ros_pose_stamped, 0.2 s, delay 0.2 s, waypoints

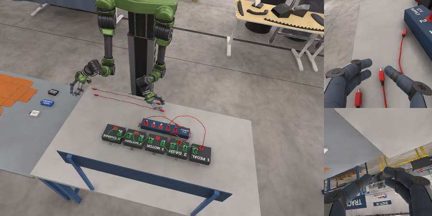R 640 -269 216, 78 -23 -59, 39 91 15, 23, tips 0 -21 145, 12 19 147, -12 19 147. L 463 322 74, -6 80 -60, 94 -15 -30, 23, tips 0 21 146, 12 -19 146, -12 -20 147. Base. Camera 1399 439 1203, -63 -7 -78, -22 97 8
right_pose: {position: {x: 0.6400, y: -0.2690, z: 0.2164}, orientation: {x: 0.211, y: 0.865, z: -0.023, w: 0.454}}
right_gripper: {position: 0.0230}
right_thumb: {thumb_x: 0.0000, thumb_y: -0.0207, thumb_z: 0.1453}
right_index: {index_x: 0.0115, index_y: 0.0194, index_z: 0.1467}
right_middle: {middle_x: -0.0115, middle_y: 0.0193, middle_z: 0.1469}
left_pose: {position: {x: 0.4635, y: 0.3217, z: 0.0741}, orientation: {x: -0.722, y: -0.528, z: -0.237, w: 0.380}}
left_gripper: {position: 0.0228}
left_thumb: {thumb_x: 0.0000, thumb_y: 0.0205, thumb_z: 0.1455}
left_index: {index_x: 0.0115, index_y: -0.0192, index_z: 0.1465}
left_middle: {middle_x: -0.0115, middle_y: -0.0195, middle_z: 0.1465}
base: {forward: 0.0000, left: 0.0000, turn_left: 0.000}

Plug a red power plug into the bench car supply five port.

right_pose: {position: {x: 0.6400, y: -0.2688, z: 0.2164}, orientation: {x: 0.211, y: 0.865, z: -0.024, w: 0.454}}
right_thumb: {thumb_x: 0.0000, thumb_y: -0.0208, thumb_z: 0.1453}
right_index: {index_x: 0.0115, index_y: 0.0195, index_z: 0.1467}
right_middle: {middle_x: -0.0115, middle_y: 0.0194, middle_z: 0.1469}
left_pose: {position: {x: 0.4634, y: 0.3215, z: 0.0639}, orientation: {x: -0.723, y: -0.526, z: -0.235, w: 0.380}}
left_gripper: {position: 0.0225}
left_thumb: {thumb_x: 0.0000, thumb_y: 0.0192, thumb_z: 0.1451}
left_index: {index_x: 0.0115, index_y: -0.0189, index_z: 0.1465}
left_middle: {middle_x: -0.0115, middle_y: -0.0194, middle_z: 0.1466}
base: {forward: 0.0000, left: 0.0001, turn_left: 0.000}
